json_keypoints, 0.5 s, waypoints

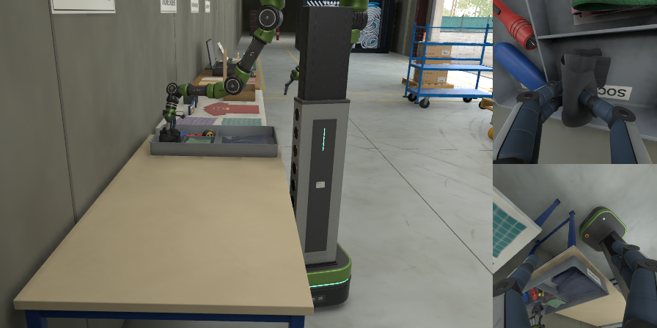R 544 -87 1067, -16 17 -97, -72 -69 0, 110, tips 0 -64 145, 12 63 147, -12 63 147. L 313 716 911, 30 3 -95, -88 38 -27, 7, tips 0 11 142, 12 -14 146, -12 -13 147. Base. Camera -2140 849 1556, 92 -22 -32, -22 -97 2
{"right": {"points": [564.2, -106.7, 1183.9, 591.4, -41.8, 1067.0, 497.6, -131.2, 1067.4], "thumb": [0.0, -63.8, 145.5], "index": [11.5, 62.9, 146.6], "middle": [-11.5, 62.8, 146.8]}, "left": {"points": [276.5, 712.5, 1025.3, 300.4, 720.9, 907.2, 324.6, 710.4, 914.6], "thumb": [0.0, 11.2, 142.2], "index": [11.5, -13.5, 146.3], "middle": [-11.5, -13.1, 146.5]}, "base": [0.0, 0.0, 0.000]}

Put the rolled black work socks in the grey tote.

{"right": {"points": [564.4, -106.8, 1183.8, 591.7, -41.8, 1066.9, 497.6, -131.5, 1067.3], "thumb": [0.0, -64.5, 145.3], "index": [11.5, 63.2, 146.6], "middle": [-11.5, 63.2, 146.7]}, "left": {"points": [254.0, 717.2, 985.2, 324.7, 714.1, 887.8, 338.8, 707.4, 900.3], "thumb": [0.0, -11.7, 129.9], "index": [11.5, 8.1, 135.9], "middle": [-11.5, 8.7, 136.1]}, "base": [0.1, -0.1, 0.000]}
